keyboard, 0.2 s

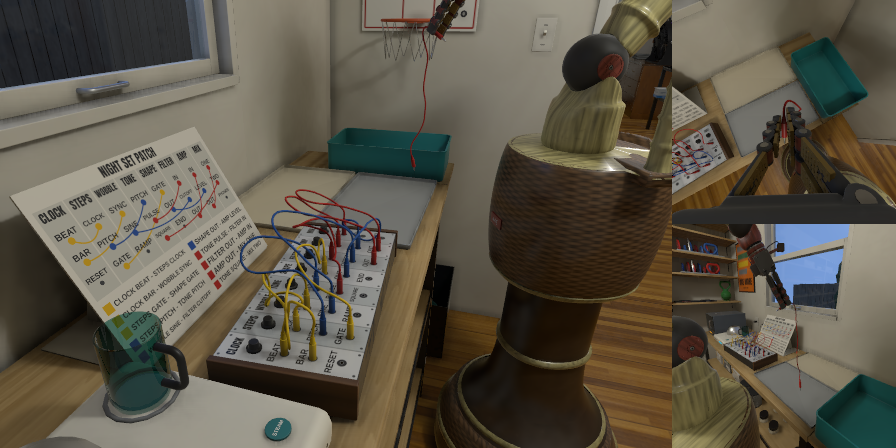R 233 24 1143, -37 86 34, 68 0 73, 8. Base. Camera 1318, 0 42 91, 100 0 0

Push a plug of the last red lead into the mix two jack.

> x8
